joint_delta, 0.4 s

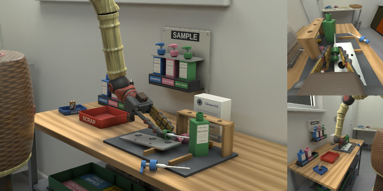R joints -12 61 33 76 93 -64 -11, 619 -131 61, 22 -88 -43, -97 -24 0, 33. Torso joints 420. Base. Camera -69 -1326 517, 44 87 -23, 89 -45 1

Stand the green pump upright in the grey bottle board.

R500451502537505500490493 B500500500
